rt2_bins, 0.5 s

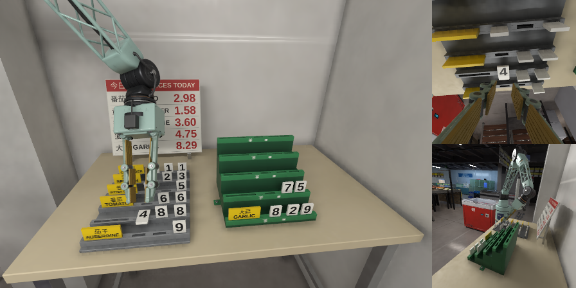R 639 272 92, 0 -55 -83, 98 -18 12, 39. Base. Camera 783 -219 456, 11 90 -41, 99 -12 1

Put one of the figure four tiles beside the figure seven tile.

0 128 135 122 112 154 160 199 128 128 128
